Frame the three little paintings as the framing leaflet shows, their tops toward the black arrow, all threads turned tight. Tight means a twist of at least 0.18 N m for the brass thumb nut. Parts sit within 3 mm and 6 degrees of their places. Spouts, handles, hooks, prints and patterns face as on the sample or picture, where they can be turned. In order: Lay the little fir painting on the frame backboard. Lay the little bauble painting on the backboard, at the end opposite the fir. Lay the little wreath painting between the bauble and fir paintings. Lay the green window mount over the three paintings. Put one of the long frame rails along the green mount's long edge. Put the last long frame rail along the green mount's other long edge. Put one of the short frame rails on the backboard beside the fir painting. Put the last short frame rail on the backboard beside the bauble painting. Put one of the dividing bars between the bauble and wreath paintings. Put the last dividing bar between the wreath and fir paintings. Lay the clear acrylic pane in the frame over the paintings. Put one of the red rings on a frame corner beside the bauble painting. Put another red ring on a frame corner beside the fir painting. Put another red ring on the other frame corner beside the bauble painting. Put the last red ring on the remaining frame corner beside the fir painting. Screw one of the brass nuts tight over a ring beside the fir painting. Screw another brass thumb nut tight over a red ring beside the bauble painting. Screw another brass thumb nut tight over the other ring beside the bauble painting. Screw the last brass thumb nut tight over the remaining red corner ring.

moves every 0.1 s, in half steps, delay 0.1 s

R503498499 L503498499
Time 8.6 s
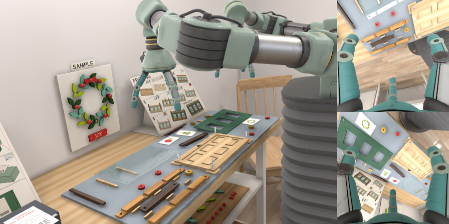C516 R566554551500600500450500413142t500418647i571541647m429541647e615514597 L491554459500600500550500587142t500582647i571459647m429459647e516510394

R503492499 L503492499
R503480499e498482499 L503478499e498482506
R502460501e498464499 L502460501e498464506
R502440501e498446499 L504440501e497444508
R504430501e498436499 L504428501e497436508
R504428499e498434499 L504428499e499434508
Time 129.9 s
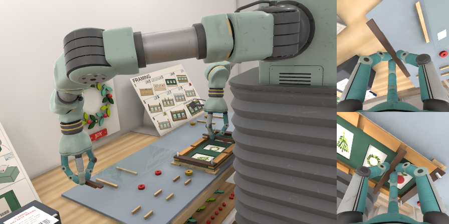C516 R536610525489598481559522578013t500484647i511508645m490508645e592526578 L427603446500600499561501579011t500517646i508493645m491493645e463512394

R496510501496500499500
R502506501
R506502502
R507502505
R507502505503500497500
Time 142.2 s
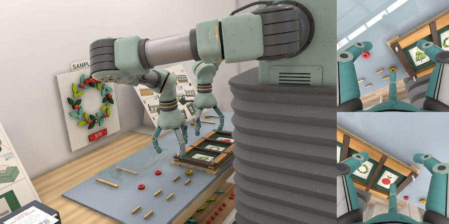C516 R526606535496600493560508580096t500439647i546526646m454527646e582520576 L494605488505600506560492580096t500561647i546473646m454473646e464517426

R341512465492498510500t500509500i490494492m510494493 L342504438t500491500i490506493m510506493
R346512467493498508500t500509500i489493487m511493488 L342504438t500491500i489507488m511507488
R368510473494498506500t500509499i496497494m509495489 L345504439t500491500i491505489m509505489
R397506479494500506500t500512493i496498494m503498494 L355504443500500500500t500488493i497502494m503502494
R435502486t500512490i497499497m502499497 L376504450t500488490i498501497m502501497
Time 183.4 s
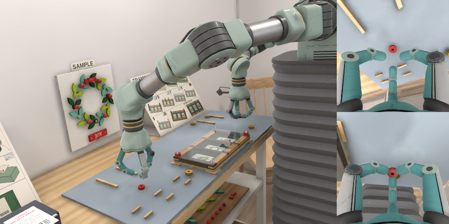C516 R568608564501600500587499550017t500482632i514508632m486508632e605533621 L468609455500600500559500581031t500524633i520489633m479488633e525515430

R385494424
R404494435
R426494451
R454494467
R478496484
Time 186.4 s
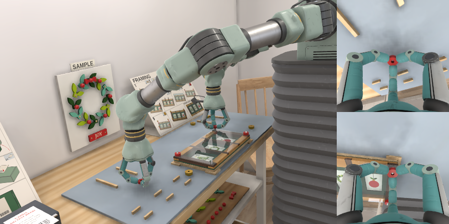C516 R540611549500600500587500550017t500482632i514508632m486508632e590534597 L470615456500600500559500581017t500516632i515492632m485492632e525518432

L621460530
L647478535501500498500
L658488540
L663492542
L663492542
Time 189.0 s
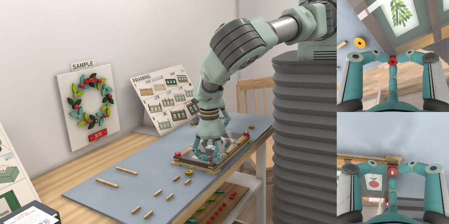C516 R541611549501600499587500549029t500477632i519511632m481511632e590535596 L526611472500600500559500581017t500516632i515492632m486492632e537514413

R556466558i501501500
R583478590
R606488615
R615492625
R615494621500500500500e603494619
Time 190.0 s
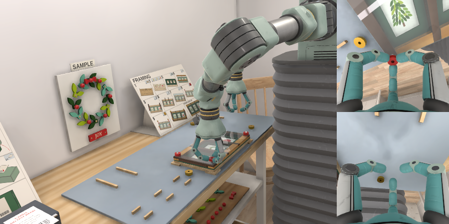C516 R572605583500600499587500549032t500476632i521512632m480512632e616528633 L526611472500600500559500581017t500516632i515492632m485493632e537515413

hold
hold
hold
L504506501t500497499i495502497m504502499
L504514501500502500500
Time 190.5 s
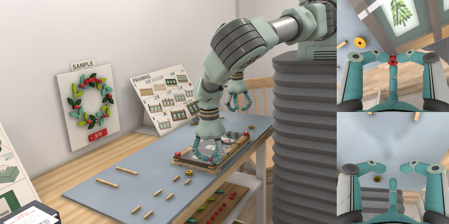C516 R573605584500600500587500549032t500476632i521512632m480512632e619528634 L526611472500600500559500581017t500516632i514492632m485493632e537515413

L503514499
Li496502498m503502499
Lt500499499i499501499m501501499
Lt500501500i501500500m499500500
Lt500502500i502499500m498499500
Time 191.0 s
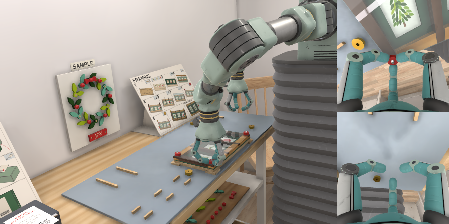C516 R573605584500600500587500549032t500476632i521512632m480512632e619528634 L526613472500600500559500580017t500517632i515492632m485493632e537515414

Lt500504500i503498500m497498500
Lt500505500i504498500m496497500
Lt500505500i505497500m496496500
hold
Lt500503500
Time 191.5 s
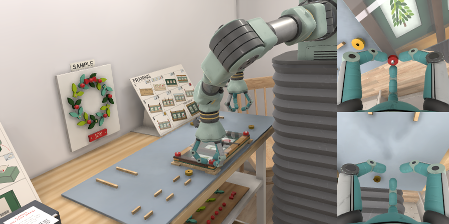C516 R573605584500600500587500549032t500476632i521512632m480512632e619528634 L526613472500600500559500580029t500523632i519489632m481489632e537515414

hold
L504496501t500501500
L504486501
L503472503500498500500t500501500i502499500m498499500
L500460511500492500500
L502456524500482500500
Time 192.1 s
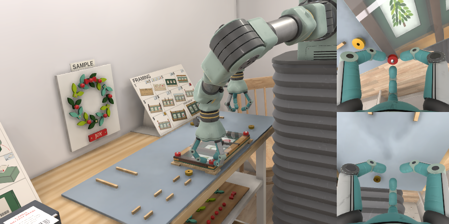C516 R573605584500600500587500549032t500476632i521512632m480512632e619528634 L526612472500600500559500581033t500525632i521488632m479488632e537515414

L500468555500462500500
L499480589500440500500e443504573
L496494619500418500500e424514607
L494498638500404500500e421520629
L495500647499398502500e426526637
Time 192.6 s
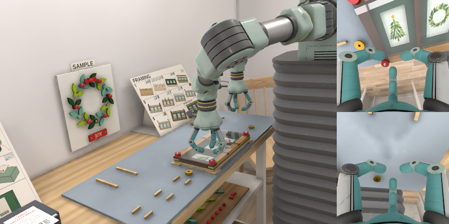C516 R573605584500600500587500549032t500476632i521512632m480512632e619528634 L525606484500600500534500594036t500525632i523487632m478487633e531515422

L496500649500394500500
L497500647500394500500
L497500647502394501500
L497500647502394501500
L496500649501394503500
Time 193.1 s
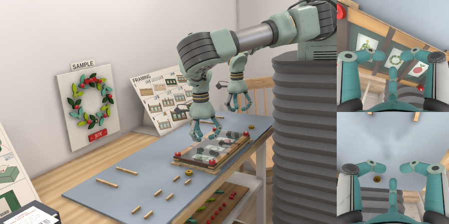C516 R573605584500600500587500549032t500476632i521512632m480512632e619528634 L524607513500600500464500593036t500525632i523487632m478487633e518521449

L496500649500394500500
L496500649500394500500
L496500649500396500500
L496500649501396503500
L496500649501396503500
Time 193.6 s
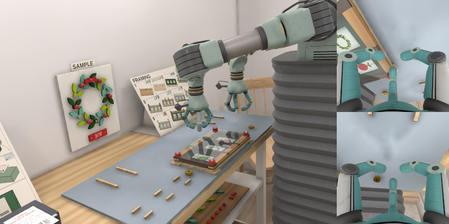C516 R573605584500600500587500549032t500476632i521512632m480512632e619528634 L522608543500600499410501544036t500525632i523487632m478487633e516530476

L495500647501394503500
L495500647500394500500
L497500643500396500500
L496500632502406501500
L498498616501418503500
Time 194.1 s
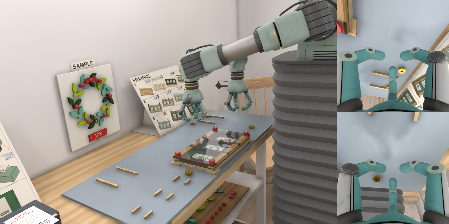C516 R573605584500600500587500549032t500476632i521512632m480512632e619528634 L521608574501600499404500473036t500525632i523487632m478487633e523536504

L497498588501436503500
L500498561502454501500
L499496534502474501500
hold
hold
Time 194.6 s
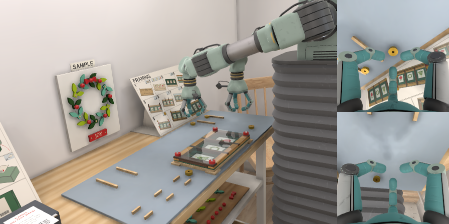C516 R573605585500600500587500549032t500476632i521512632m480512632e619528634 L520609592501600500425500434036t500525632i523487632m478487633e533537523

hold
hold
hold
L503498497
L503508497
L501526496
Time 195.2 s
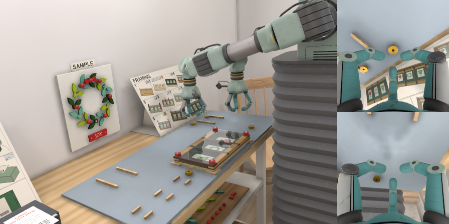C516 R573605585500600499587500549032t500476632i521512632m480512632e619528634 L520609592500600500425500433036t500525632i523487632m478487633e534537524

L501542496499500502500
L501550496
L503548497
L501540496
L503530497
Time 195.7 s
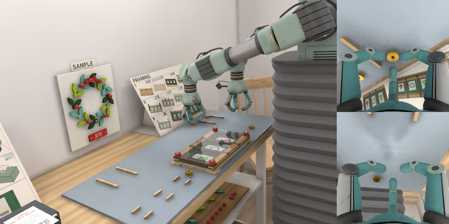C516 R573605585500600500587500549032t500476632i521512632m480512632e619528634 L520617592500600500425499433036t500525632i523487632m478487633e537541525

L501516496
Lt500495500i493504500m504502500
Li492505500
Li496502500m504502500
Lt500497501i496502500m504502500
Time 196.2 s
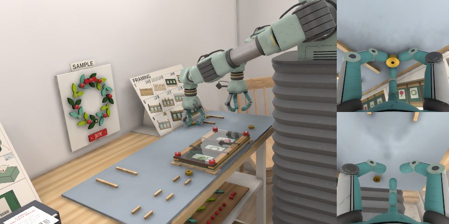C516 R573605585500600500587500549032t500476632i521512632m480512632e619528634 L520621592500600500425499433026t500521632i517490632m481489633e538544526

Lm504502500
Lt500497500m504502500
Lt500500499i498501499m502501499
Lt500498498i495503497m504503497
L503486497t500498498i494503496m505503496
L503466497500498500500
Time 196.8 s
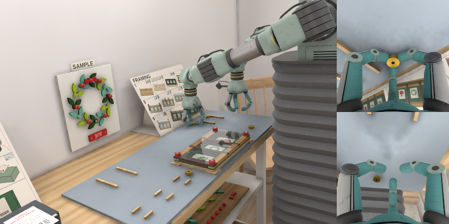C516 R573605585500600500587500549032t500476632i521512632m480512632e619528634 L520621592500600500425499433022t500520632i515491632m484491632e538543526

L499442485500494500500i496502497
L493428466500486500500
L484434431500474500500m504502498
L476456392500460500500
L469476360501446498500
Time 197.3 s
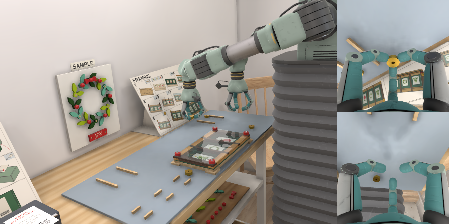C516 R573605585500600499587500549032t500476632i521512632m480512632e619528634 L518610586499600500431499427021t500520632i515491632m484491632e532539520

L464488341501438498500
L463492334501434498500
L463492334500434500500
L463492334500434500500
L465492335498434499500
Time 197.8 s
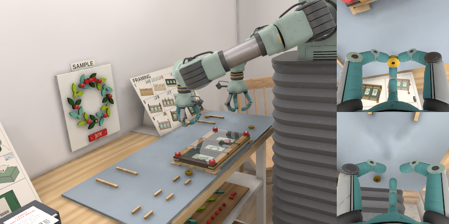C516 R573605584500600500587500549032t500476632i521512632m480512632e619528634 L511608555500600500468500405021t500520632i515491632m484491632e521540488

L463494334498436499500
L463492334498436499500
L463494334500436500500
L465492335500434500500
L466492342500436500500
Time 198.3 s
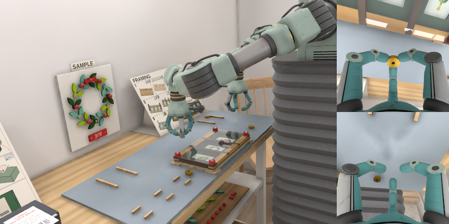C516 R573605584500600500587500549032t500476632i521512632m480512632e619528634 L503607522500600500513500401021t500520632i515491632m484491632e521540457

L469492353500442500500
L475492379498452499500
L479494408498464499500i496503498m504501498
L488494443498476499500
L493496470
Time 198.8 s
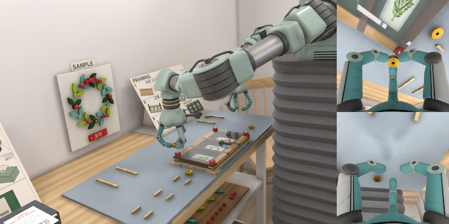C516 R573605584500600500587500549032t500476632i521512632m480512632e619528635 L497607496500600500547500412021t500520632i515492632m484491632e528536434

L500496489
hold
hold
R489498513500496500500t500498500i502501500m498501500 L513506500501500503500
R471500528502490501500 L519512500
R443504554501482503500t500498501 L519512500
